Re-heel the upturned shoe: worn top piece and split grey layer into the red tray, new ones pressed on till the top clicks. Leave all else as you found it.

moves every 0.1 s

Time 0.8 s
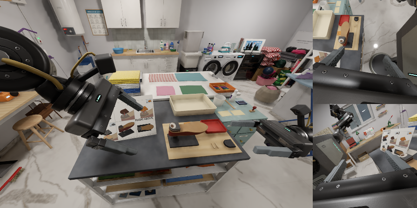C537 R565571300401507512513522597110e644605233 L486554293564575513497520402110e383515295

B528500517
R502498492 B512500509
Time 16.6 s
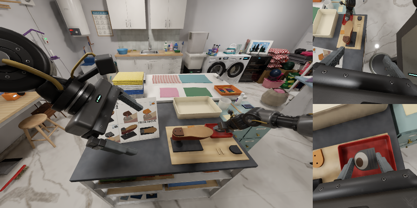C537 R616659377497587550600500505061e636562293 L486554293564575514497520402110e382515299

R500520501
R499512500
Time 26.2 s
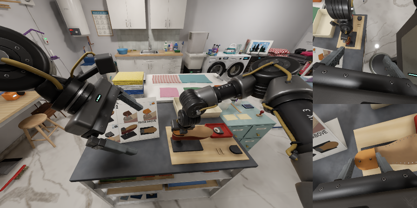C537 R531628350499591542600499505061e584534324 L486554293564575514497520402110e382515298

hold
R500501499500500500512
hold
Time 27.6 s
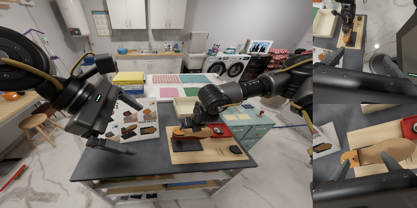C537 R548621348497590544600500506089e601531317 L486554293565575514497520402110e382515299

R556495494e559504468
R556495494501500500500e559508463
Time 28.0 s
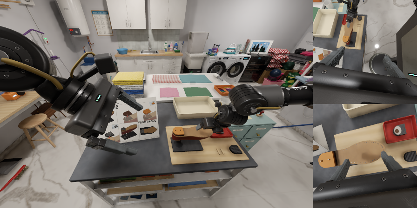C537 R571619346497589545600501506089e625533302 L486554293565575514497520402110e382515298

R555499494501500500500
R553504495502500500500
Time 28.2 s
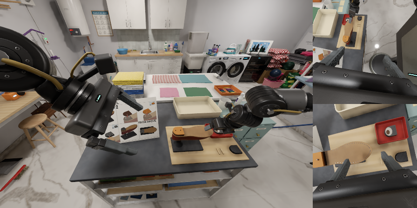C537 R582619344497589546600501506089e635537291 L486554293565575514497520402110e382515299

R549515495
R545525495
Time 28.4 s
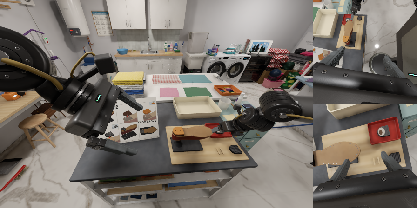C537 R592623343497588547600501506089e643543282 L486554293565575514497520402110e382515299

R542533496501500500500
R540537496502500500500
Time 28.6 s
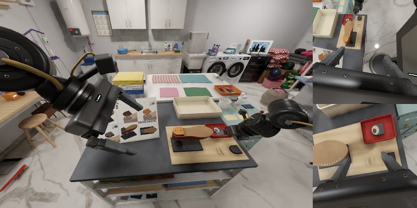C537 R601630342496588547600501506089e648549274 L486554293565575514497520402110e382515299

R541539496
R540538496502501500500
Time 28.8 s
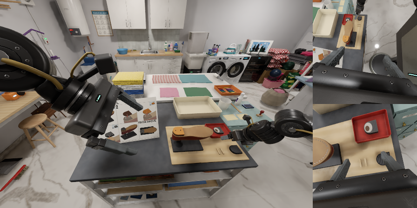C537 R610638341497588548600501506089e651554267 L486554293564575514497520402110e382515299

R539538496
R538537496502500500500
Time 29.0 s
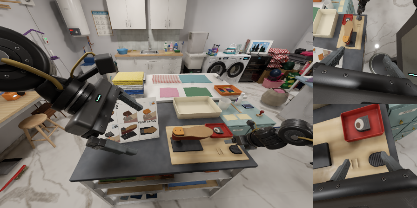C537 R618646341497587549600500506089e653558262 L486554293564575514497520402110e382515299

R531530497
R524522497
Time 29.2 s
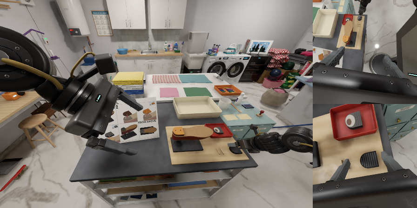C537 R624653340497587549600500506089e654560259 L486554293564575514497520402110e382515299

R512512499501500500500
hold
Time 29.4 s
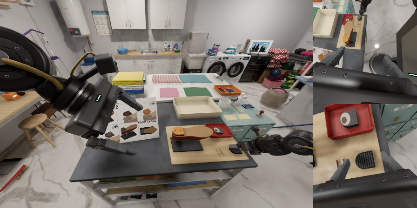C537 R626655339497587550600500506089e654561257 L486554293564575514497520402110e382515299

R499500500
hold
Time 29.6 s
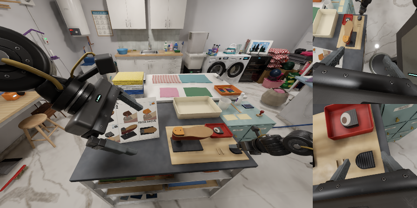C537 R626654339497587550600500506089e654561257 L486554293564575514497520402110e382515299

hold
R498506499500501500486
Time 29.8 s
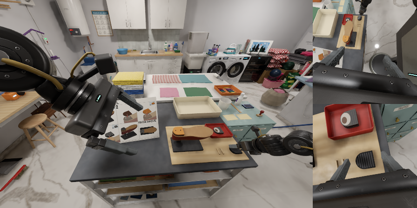C537 R626655339497586550600500506089e654561257 L486554293564575514497520402110e382515299

R497512499
R497515499
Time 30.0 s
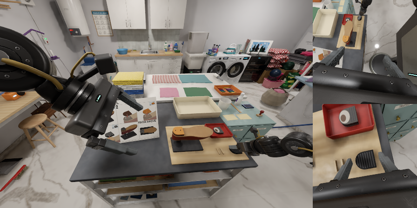C537 R626658339497587550600500505075e654562259 L486554293564575514497520402110e382515299

R497515499
R498512499
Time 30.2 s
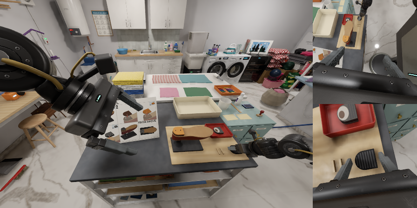C537 R625661339497587550600500505075e653563260 L486554293564575514497520402110e382515299

R499508499e499506501
Re500504499
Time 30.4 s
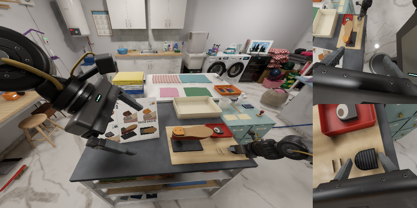C537 R625662339497587550600500505075e653563261 L486554293564575514497520402110e382515298

hold
R500499501
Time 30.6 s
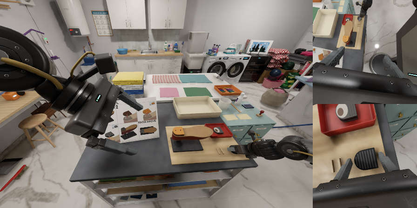C537 R625662339497587550600500505075e653564261 L486554293564575514497520402110e382515299

R500500501500500500460
R500500500500500500460
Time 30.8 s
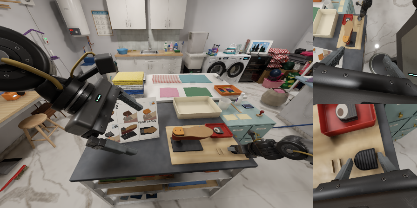C537 R625662339497587550600500505063e653564261 L486554293564575514497520402110e382515299

R500500500500500500460
R500500500500500500490
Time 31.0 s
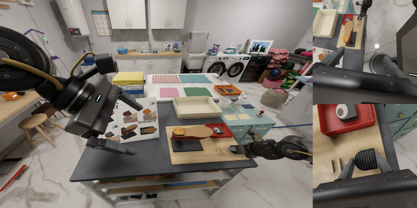C537 R625662339497587550600500505059e653564261 L486554293564575514497520402110e382515299

R500500500500500500490
R499500500500500500490
R499500500500500500490
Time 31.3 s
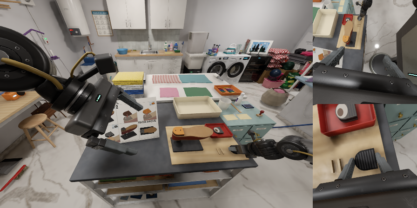C537 R625662339497587550600500505059e653564261 L486554293564575514497520402110e382515299

hold
hold
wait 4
